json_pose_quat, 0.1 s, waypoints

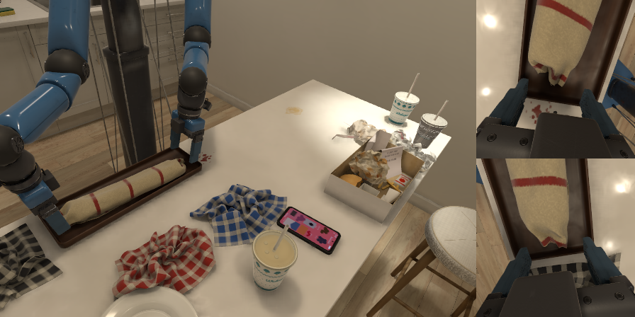R 449 -558 974, 0 16 -99, 100 -1 0, 80. L 454 -175 972, 0 -16 -99, -100 0 0, 80. Base. Camera 1043 -650 1560, -48 61 -63, 73 67 9
{"right": {"position": [0.449, -0.558, 0.974], "rotation": [0.056, -0.708, -0.702, -0.056], "gripper": 0.080}, "left": {"position": [0.454, -0.175, 0.972], "rotation": [0.057, 0.704, -0.705, 0.059], "gripper": 0.080}, "base": [0.000, 0.000, 0.000]}

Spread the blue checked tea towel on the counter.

{"right": {"position": [0.455, -0.574, 0.995], "rotation": [0.100, -0.703, -0.697, -0.100]}, "left": {"position": [0.458, -0.157, 0.989], "rotation": [0.101, 0.699, -0.700, 0.103]}, "base": [0.000, -0.001, 0.000]}
